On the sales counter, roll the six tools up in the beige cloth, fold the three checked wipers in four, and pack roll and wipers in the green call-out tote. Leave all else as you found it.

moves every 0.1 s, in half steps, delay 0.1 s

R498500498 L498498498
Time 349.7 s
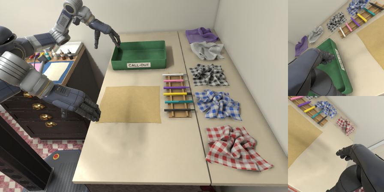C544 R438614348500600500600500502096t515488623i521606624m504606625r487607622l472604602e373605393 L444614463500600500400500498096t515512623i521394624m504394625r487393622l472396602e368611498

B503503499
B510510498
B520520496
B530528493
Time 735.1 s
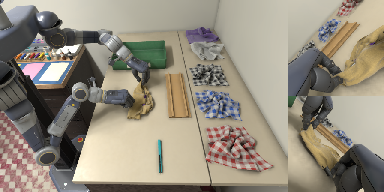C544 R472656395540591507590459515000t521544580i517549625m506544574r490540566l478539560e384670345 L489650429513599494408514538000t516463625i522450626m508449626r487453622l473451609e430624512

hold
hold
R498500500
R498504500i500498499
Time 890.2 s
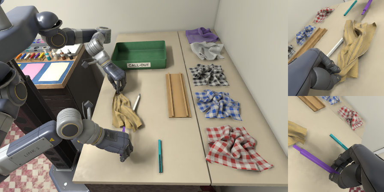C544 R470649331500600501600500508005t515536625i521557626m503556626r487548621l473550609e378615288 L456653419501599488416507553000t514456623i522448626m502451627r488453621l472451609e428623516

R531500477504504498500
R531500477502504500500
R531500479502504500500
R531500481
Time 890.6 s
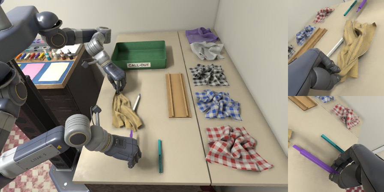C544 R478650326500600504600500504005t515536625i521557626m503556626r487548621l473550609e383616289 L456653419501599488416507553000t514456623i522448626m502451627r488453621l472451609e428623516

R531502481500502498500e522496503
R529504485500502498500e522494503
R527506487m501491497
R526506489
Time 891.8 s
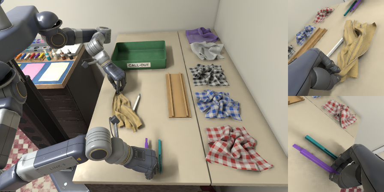C544 R491655319500600505600499503005t515537625i521557626m503556627r487548621l473550609e391617291 L456653419501599488416507553000t514456623i522448626m502451627r488453621l472451609e428622516

R498508502
hold
R498500500
R498500500m502490495
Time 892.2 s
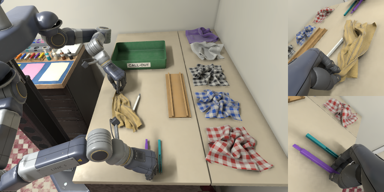C544 R491657319500600505600499503005t515537625i521557626m503556627r487548621l473550609e391618291 L456653419501599488416507553000t514456623i522448626m502451627r488453621l472451609e428622516

hold
hold
Rt502524490i499485494m500492496
Rt500510497i500494498m500496499
Rt500499500i500501500m500501500
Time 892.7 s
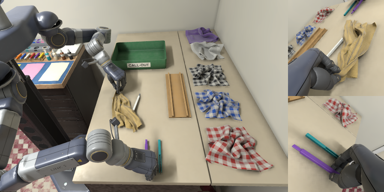C544 R491657319500600505600499503005t515536625i520557626m504556627r487548621l473550609e391618291 L456653419501599488416507553000t514456623i522448626m502451627r488453621l472451609e428622516

Rt500498500i500502500m500502500r500502500l500502500
Rt500498500i500503500m500504500r500504500l500504500
Rt500497500i500504500m500504500r500505500l500505500
Rt500494499i500506499m500508499r500514500l500512500
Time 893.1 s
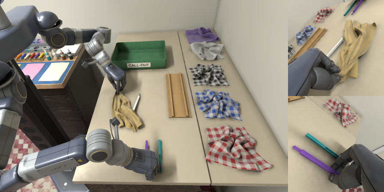C544 R491657319500600505600499503010t515534625i520559626m504558627r487550621l473552609e391618291 L456653419501599488416507553000t514456623i522448626m502451627r488453621l472451609e428623516

Rt500496499i500504499l500509500
Rt500498499m500504499
Ri501500500m500499500l500505500
R498498502t500501500m500498500
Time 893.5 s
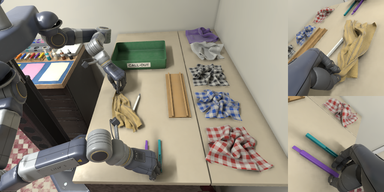C544 R491657319500600505600499503021t515529624i520564625m504566626r487563621l473562609e391618291 L456653419501599488416507553000t514456623i522448626m502451627r488453621l472451609e428622516

hold
hold
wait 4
R498494502t500497500i500503500m500503500r500503500l500503500
R498490502
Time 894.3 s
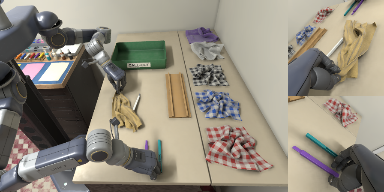C544 R491657319500600505600499503019t515530624i521564626m504564626r487564621l473566609e391618291 L456653419501599488416507553000t514456623i522448626m502451627r488453621l472451609e428622516

R498484502
R498478502e506482496
R498472504502500502500
R496470508
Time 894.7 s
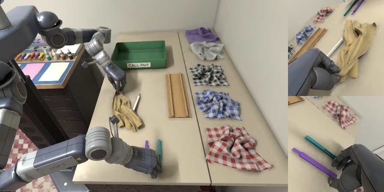C544 R491654319501600505600499503024t515527624i521567626m504567626r487566621l473569609e391616291 L456653419501599488416507553000t514456623i522448626m502451627r488453621l472451609e428623516

R493472516500498500500
R491476526498494500500
R489482538498490500500
R486486547498488500500
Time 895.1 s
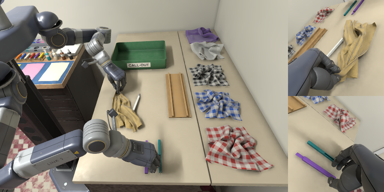C544 R490648323500600505600500506025t515527624i521567626m504567626r487566621l473569609e393613290 L456653419501599488416507553000t514456623i522448626m502451627r488453621l472451609e428623516

R482488553498488500500e508490500
R482490555498488500500e510490500
R482490557498486500500e514494503
R482490557498486500500e518494505
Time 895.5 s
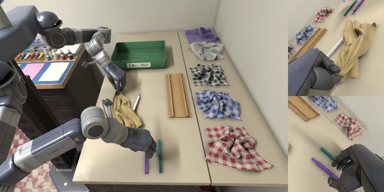C544 R487646334499600503599500514025t515527624i521567626m504567626r487566621l473569609e394611290 L456653419501599488416507553000t514456623i522448626m502451627r488453621l472451609e428623516

R484490555498488498500e518492505
R484492553498488500500
R484492547498488500500
R486492540498490500500
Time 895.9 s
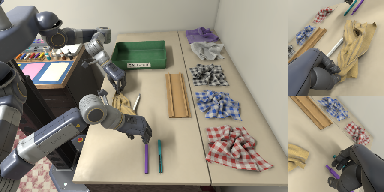C544 R483644347500600501597500525025t515527624i521567626m504567626r487566621l473569609e399610291 L456653419501599488416507553000t514456623i522448626m502451627r488453621l472451609e428623516

R489494528498494500500
R493496518500496500500
R496498510
hold
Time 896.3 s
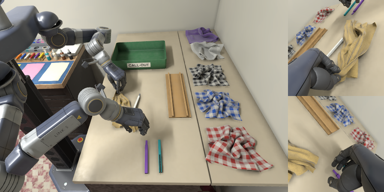C544 R482643352500600500596500529025t515527624i521567626m504567626r487566621l473569609e400609292 L456653419501599488416507553000t514456623i522448626m502451627r488453621l472451609e428623516

hold
R498498500
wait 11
R498500504500498500500t500499500i500501500m500501500r500502500l500502500
R500502508500496500500
R501506516500494498500
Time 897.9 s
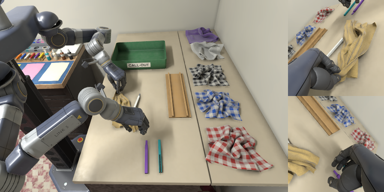C544 R481643353499600500595500531025t515527624i521567626m504567626r487567621l473570609e401610292 L456653419501599488416507553000t514456623i522448626m502451627r488453621l472451609e428623516

R501508520500492498500t500499500
R501512526500488500500
R503514528500486500500
R503514530500488500500e518504509
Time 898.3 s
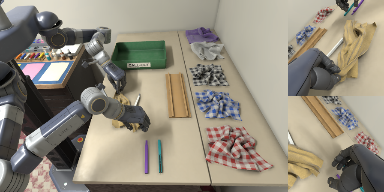C544 R482645357500600500593500536027t515526624i521568626m504568626r487568621l473571609e403611293 L456653419501599488416507553000t514456623i522448626m502451627r488453621l472451609e428623516

R503512530500488500500e520500509
R501512528500488500500
R501514524500490498500
R501514520500492498500
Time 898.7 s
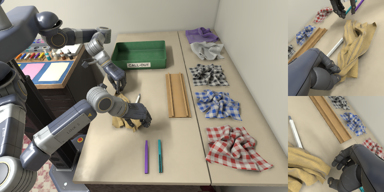C544 R483649364500600500589500546027t515526624i521568626m504568626r487568621l473571609e407613296 L456653419501599488416507553000t514456623i522448626m502451627r488453621l472451609e428623516

R499514514500494500500
R500516510
R500516506
R498514504
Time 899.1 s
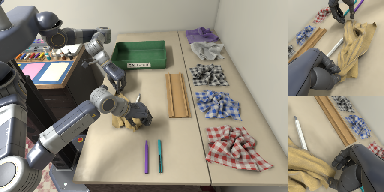C544 R484652366500600500587500549027t515526624i521568626m504568626r487568621l473571609e408614297 L456653419501599488416507553000t514456623i522448626m502451627r488453621l472451609e428623516

R498514502
R498512502
R498510502
R498508502
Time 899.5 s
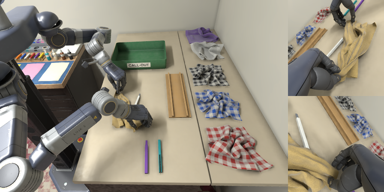C544 R484656367500600500587500549027t515526624i521568626m504568626r487568621l473571609e408616297 L456653419501599488416507553000t514456623i522448626m502451627r488453621l472451609e428623516

R498504502
hold
hold
Rt500502500i500497500m500497500r500498500l500497500
R498500500t500505500i500494500m500494500r500495500l500495500
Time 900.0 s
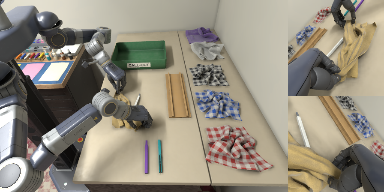C544 R484657367500600500587500549027t515526624i521568626m504568626r487568621l473571609e408617297 L456653419501599488416507553000t514456623i522448626m502451627r488453621l472451609e428623516

Rl500495500
Rt500505500i500494500m500494500r500495500l500495500
Rt500504500i500494500m500494500r500495500l500494500
Rt500504500i500494500m500494500r500495500l500494500
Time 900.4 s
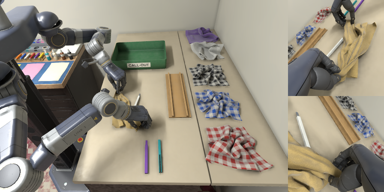C544 R484657367500600500587500549013t515531624i521560626m504560626r487562621l472563609e408617297 L456653419501599488416507553000t514456623i522448626m502451627r488453621l472451609e428623516

Rt500504500i500493500m500494500r500495500l500494500
Rt500504500i500493500m500494500r500495500l500494500
Rt500505500i500493499m500494499r500495500l500494500
Rt500505500i500493498m500494499r500495500l500494500
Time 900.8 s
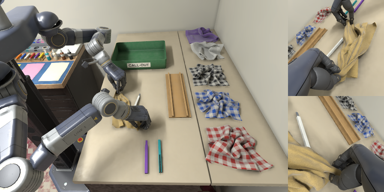C544 R484657367500600500587500549003t515535624i522553626m504553626r487557622l472557610e408617297 L456653419501599488416507553000t514456623i522448626m502451627r488453621l472451609e428623516

Rt500505500m500494500r500495500l500494500
Rt500507500i499496499r500495500l500495500
Rt500508500m500497500r500495500
Rt501516495i498492497m501496498r500496500
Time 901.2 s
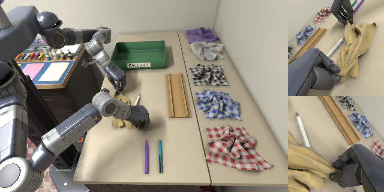C544 R484657367500600500587500549000t515537626i522551626m504548626r487551622l472550610e408617297 L456653419501599488416507553000t514456623i522448626m502451627r488453621l472451609e428623516

Rt503530487i498483493m501491495
Rt506542476i497475488m502488493
Rt506542476m501488493
hold
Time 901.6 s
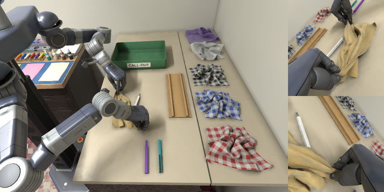C544 R484657367500600500587500549000t514540625i521551626m503545625r487547622l472549610e408617297 L456653419501599488416507553000t514456623i522448626m502451627r488453621l472451609e428623516

hold
hold
hold
hold
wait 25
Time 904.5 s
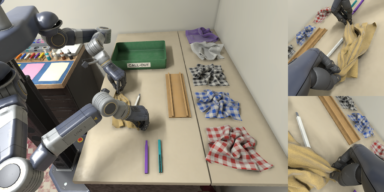C544 R484657367500600500587500549000t515540625i522551626m505546626r487547622l472549610e408617297 L456653419501599488416507553000t514456623i522448626m502451627r488453621l472451609e428623516

hold
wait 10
R498498502
R498496500
R498496500
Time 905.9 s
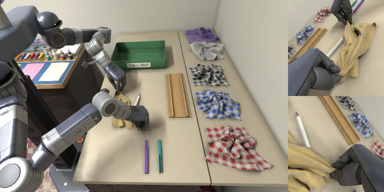C544 R484657367500600500587500549000t515540625i522551626m505546626r487547622l472549610e408617297 L456653419501599488416507553000t514456623i522448626m502451627r488453621l472451609e428623516

R498496500
R500494500 L498498502
R500492500 L498498506500498500500
R500494500 L498500508502496498500
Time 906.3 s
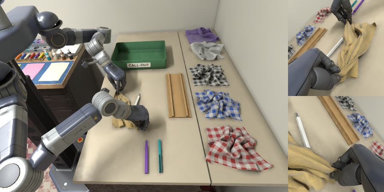C544 R484656367500600500587500549000t515540625i522551626m505546626r487547622l472549610e408617297 L456653419501599488416507553000t514456623i522448626m502451627r488453621l472451609e428623516

R498494498 L498500508
R498492498 L498498510502496498500
R500492498e502488498 L500498512
R500494500 L500498510502496500500
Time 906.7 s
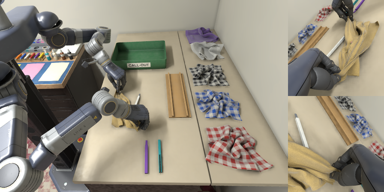C544 R484655367500600500587500549000t515540625i522551626m505546626r487547622l472549610e408615297 L456653421503599490414508551000t514456623i522448626m502451627r488453621l472451609e427622517

R500494500 L498500510502496500500
R500496498 L498500512502496498500
R502496498 L498498512502494498500
R502496498 L498498512502494498500
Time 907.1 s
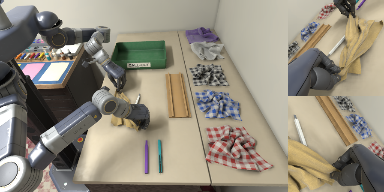C544 R485654366500600500587500549000t515540625i522551626m505546626r487547622l472549610e408615297 L456653424503600491413507548000t514456623i522448626m502451627r488453621l472451609e426622518

R502496498 L500498512504496498500
R502496496 L500500512504496500500
L498500510502496500500
R502498498 L498500510502496498500
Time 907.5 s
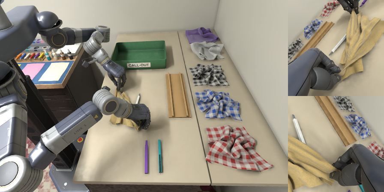C544 R485653366500600500587500549000t515540625i522551626m505546626r487547622l472549610e409614297 L457653426504600493411507545000t514456623i522448626m502451627r488453621l472451609e426622519

R502498498 L498498512502496498500
R502498498 L498498512502496498500
R502498498 L500500512502496498500
R500496498 L500500512502496500500
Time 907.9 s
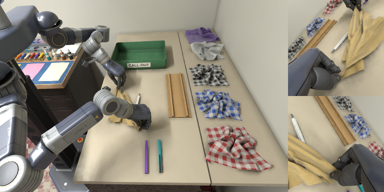C544 R486653365500600500587500549000t515540625i522551626m505546626r487547622l472549610e409614297 L456653428506600494410507543000t514456623i522448626m502451627r488453621l472451609e425622519

R500496500 L498498512502496500500e500488502
R500498498 L498498510502496498500
L498500508502496498500
L498500506502496500500
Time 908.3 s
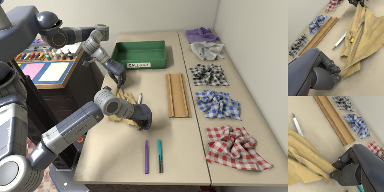C544 R487653365500600500587500549000t515540625i522551626m505546626r487547622l472549610e409614297 L457653431507600496408508540000t514456623i522448626m502451627r488453621l472451609e424620521

L498498506
hold
hold
hold
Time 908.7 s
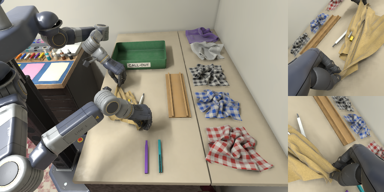C544 R487653365500600500587500549000t515540625i522551626m505546626r487547622l472549610e409614297 L457653432506600497408507538000t514456623i522448626m502451627r488453621l472451609e424620521

R500498500
hold
hold
hold
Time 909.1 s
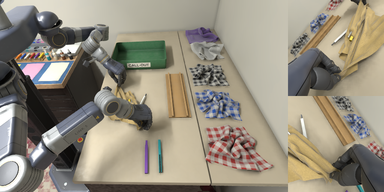C544 R487653365500600500587500549000t515540625i522551626m505546626r487547622l472549610e409614297 L457653432506600497408507538000t514456623i522448626m502451627r488453621l472451609e424620521

hold
hold
hold
hold
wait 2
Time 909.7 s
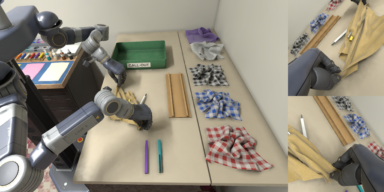C544 R487653365500600500587500549000t515540625i522551626m505546626r487547622l472549610e409614297 L457653432506600497408507538000t514456623i522448626m502451627r488453621l472451609e424620521

hold
hold
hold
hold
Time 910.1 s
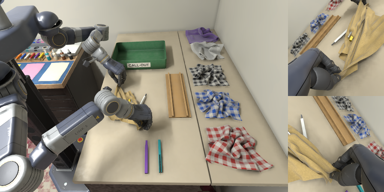C544 R487653365500600500587500549000t515540625i522551626m505547626r487547622l472549610e409614297 L457653432506600497408507538000t514456623i522448626m502451627r488453621l472451609e424620521

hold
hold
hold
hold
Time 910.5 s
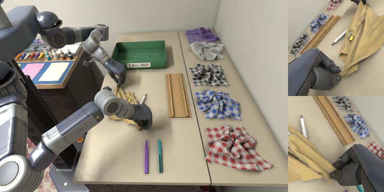C544 R487653365500600500587500549000t515540625i522551626m505547626r487547622l472549610e409614297 L457653432506600497408507538000t514456623i522448626m502451627r488453621l472451609e424620521

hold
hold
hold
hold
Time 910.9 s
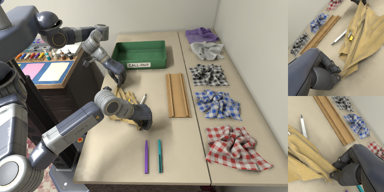C544 R487653365500600500587500549000t515540625i522551626m505547626r487547622l472549610e409614297 L457653432506600497408507538000t514456623i522448626m502451627r488453621l472451609e424620521

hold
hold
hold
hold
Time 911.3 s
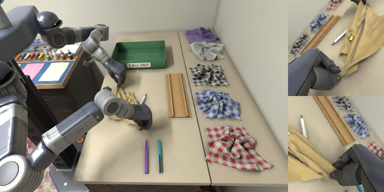C544 R487653365500600500587500549000t515540625i522551626m505547626r487547622l472549610e409614297 L457653432506600497408507538000t514456623i522448626m502451627r488453621l472451609e424620521

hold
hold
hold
L498502500
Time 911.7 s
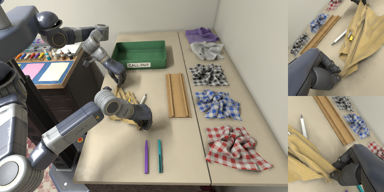C544 R487653365500600500587500549000t515540625i522551626m505547626r487547622l472549610e409614297 L457653432506600497408507538000t514456623i522448626m502451627r488453621l472451609e424620521

hold
L498504498
L498506498
L500506498
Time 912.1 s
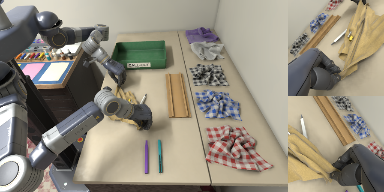C544 R487653365500600500587500549000t515540625i522551626m505547626r487547622l472549610e409614297 L457654431506600497408507538000t514456623i522448626m502451627r488453621l472451609e424621520

L500506498
L498506498
hold
L498500500
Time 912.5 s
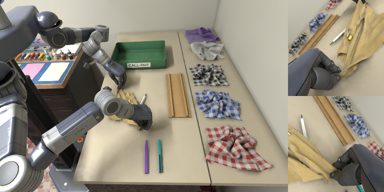C544 R487653365500600500587500549000t515540625i522551626m505547626r487547622l472549610e409614297 L457655431506600497408507538000t514456623i522448626m502451627r488453621l472451609e424621520

L498500500
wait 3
Lt506467481m503512493r500499500l500499500
Lt505479489i498513494m502504495r499494501l499494501
Lt502502499i499495500m501491499r499486501l499486501
